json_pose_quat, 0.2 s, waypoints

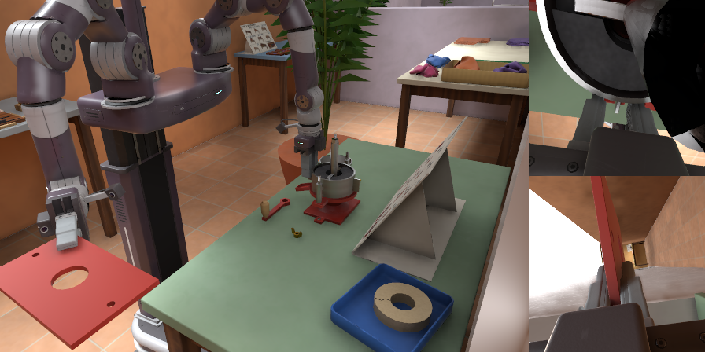R 297 -584 268, 79 -61 1, 0 -1 -100, 12. L 421 121 106, 1 0 -100, -13 -99 0, 25. Base. Camera 803 -874 622, -43 79 -44, 89 46 -4
{"right": {"position": [0.297, -0.584, 0.268], "rotation": [0.309, -0.312, 0.631, -0.639], "gripper": 0.012}, "left": {"position": [0.421, 0.121, 0.106], "rotation": [0.000, 0.998, -0.065, 0.006], "gripper": 0.025}, "base": [0.000, 0.000, 0.000]}

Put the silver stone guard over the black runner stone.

{"right": {"position": [0.312, -0.574, 0.269], "rotation": [0.323, -0.322, 0.620, -0.638], "gripper": 0.000}, "left": {"position": [0.421, 0.122, 0.124], "rotation": [0.001, 0.998, -0.065, 0.007]}}
